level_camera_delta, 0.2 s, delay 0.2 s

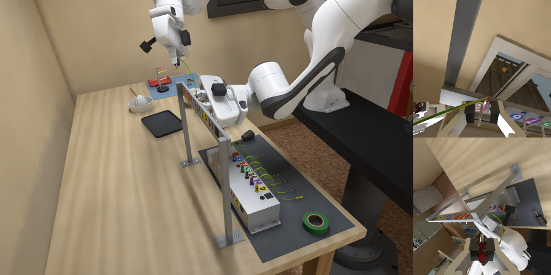R -116 232 826, 7 83 -55, 20 53 83, 8. L -61 332 745, -92 -20 -35, 26 38 -89, 17. Camera 586, -5 53 85, 100 9 0

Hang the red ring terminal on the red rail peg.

R500500500500500500492 L540501496500500500540
